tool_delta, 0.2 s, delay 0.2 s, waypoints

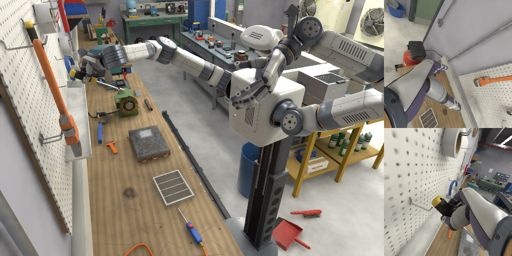R -444 392 986, -58 81 7, -44 -39 81, 22, tips 16 27 123, 16 65 125, 3 62 125, -13 58 121, -27 59 109. L 108 267 628, -92 36 17, 0 -43 90, 96, tips 15 12 123, 21 -106 124, 4 -106 125, -13 -107 122, -28 -104 102. Base. Camera 1891, 0 55 84, 100 1 0

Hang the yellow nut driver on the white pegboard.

R499496506499499498486t503540481i504472488m502489495r501497498l500501500 L500500500i500500500m500500500 B500500500
